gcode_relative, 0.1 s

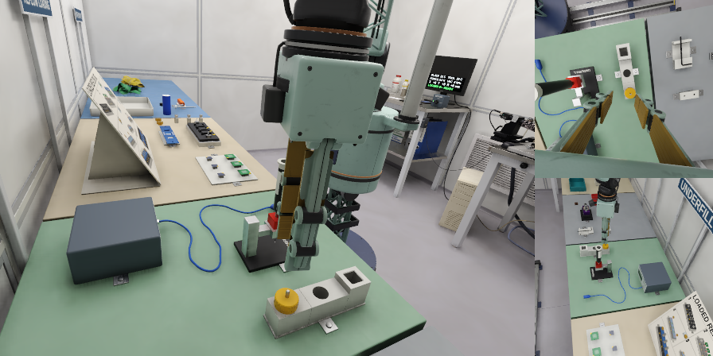R 698 635 148, -1 -1 -100, 30 95 -1, 56. Camera 897 906 394, -43 -80 -42, -90 43 10

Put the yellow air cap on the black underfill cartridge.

G91 G1 X1.9 Y4.5 Z-11.2 A-0.2 B0.2 C4.3 S55.7
